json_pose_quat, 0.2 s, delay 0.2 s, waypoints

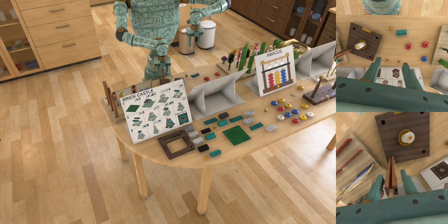R 503 -50 197, 1 -1 -100, 18 98 0, 40. L 394 208 329, -1 0 -100, 0 100 0, 50. Base. Camera 1932 -338 1209, -71 16 -69, 24 97 -2
{"right": {"position": [0.503, -0.050, 0.197], "rotation": [0.007, 0.089, 0.996, -0.003], "gripper": 0.040}, "left": {"position": [0.394, 0.208, 0.329], "rotation": [0.004, -0.002, -1.000, 0.000], "gripper": 0.050}, "base": [0.000, 0.000, 0.000]}

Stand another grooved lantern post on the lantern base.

{"right": {"position": [0.503, -0.050, 0.232], "rotation": [0.002, 0.089, 0.996, 0.001]}, "left": {"position": [0.394, 0.207, 0.330]}}
